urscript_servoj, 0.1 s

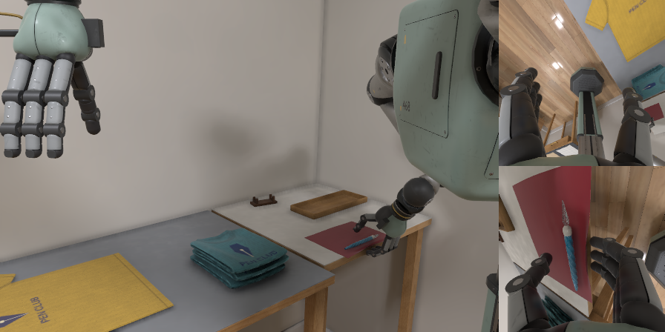R joints 151 100 88 117 78 -41 -88, 47 -519 7, 37 -43 -83, -55 62 -56, 60, tips 0 -57 145, 23 21 146, 0 21 146, -23 21 147. L joints 133 10 -131 76 -72 49 -122, 603 125 440, 0 0 -100, 0 -100 0, 126, tips 0 76 145, 23 -74 147, 0 -74 147, -23 -74 147. Torso joints 821. Base. Camera 355 606 521, 5 -97 -24, -100 -5 0
servoj([2.6417, 1.7420, 1.5298, 2.0491, 1.3690, -0.7162, -1.5286]) # right
rq_move(133) # right
set_thumb([0.000, -0.057, 0.145]) # right
set_index([0.023, 0.021, 0.146]) # right
set_middle([0.000, 0.021, 0.146]) # right
set_ring([-0.023, 0.021, 0.147]) # right
servoj([2.3290, 0.1769, -2.2888, 1.3206, -1.2516, 0.8501, -2.1373]) # left
rq_move(0) # left
set_thumb([0.000, 0.076, 0.145]) # left
set_index([0.023, -0.074, 0.147]) # left
set_middle([0.000, -0.074, 0.147]) # left
set_ring([-0.023, -0.074, 0.147]) # left
set_torso([0.821])
set_base([0.000, 0.000, 0.0000])

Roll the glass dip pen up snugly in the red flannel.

servoj([2.6485, 1.6844, 1.5275, 2.0873, 1.3052, -0.7109, -1.4760]) # right
rq_move(132) # right
servoj([2.3298, 0.1773, -2.2885, 1.3215, -1.2520, 0.8499, -2.1369]) # left
